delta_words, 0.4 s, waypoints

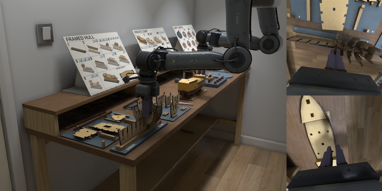R 340 334 1614, 0 100 0, 86 0 -51, 16. L 14 378 1036, 0 100 0, 52 0 85, 4. Base. Camera 1277, 0 28 96, 100 1 0

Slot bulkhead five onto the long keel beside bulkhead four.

R right 0 L down 21 tipaway 0 close 4 B500500500
